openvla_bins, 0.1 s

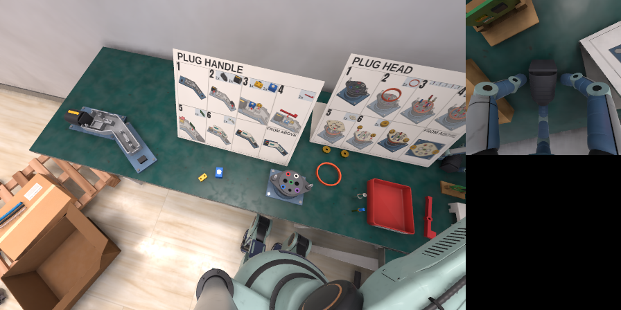R 782 13 658, 6 28 96, -34 -89 29, 63, tips 0 -39 147, 34 20 147, -34 20 147. Base. Camera 642, 0 -36 -93

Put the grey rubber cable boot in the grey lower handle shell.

128 128 128 128 128 128 96 128 129 128 127 128 128 129 128 128 128 128 128
